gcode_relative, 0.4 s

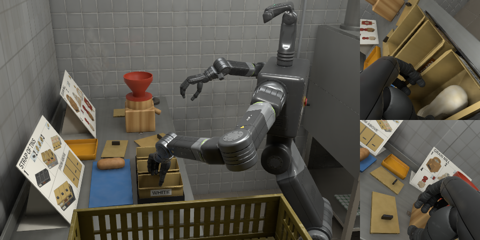R 452 -176 240, 32 17 -93, 82 45 36, 30, tips 15 25 124, 21 70 125, 4 69 125, -12 70 121, -27 72 109. L 369 353 102, 17 9 -98, -50 87 0, 56, tips 13 -10 124, 21 -73 125, 4 -88 126, -13 -72 122, -27 -75 110. Base. Camera -157 1485 900, 33 -85 -41, -93 -37 1

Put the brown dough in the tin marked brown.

T1 G91 G1 X-0.5 Y-0.3 Z0.2
T2 G91 G1 X64.9 Y-24.6 Z27.7 A1.6 B-1.8 C0.1 S17.8
T2 M100 (thumb) 0.9 -11.2 0.9
T2 M100 (index) -0.2 0.7 0.1
T2 M100 (middle) 0.9 10.4 -1.1
T2 M100 (ring) 0.0 -1.5 0.0
T2 M100 (little) 0.1 -0.8 -0.6
